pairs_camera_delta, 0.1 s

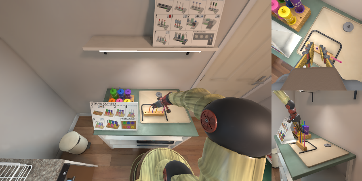R 176 139 854, -24 32 92, 84 -40 36, 22. Base. Camera 916, 0 -67 -74

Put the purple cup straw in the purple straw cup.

position x=+0 y=+0 z=+0 grip=-22 | base forward=+0 left=+0 turn_left=+0.0
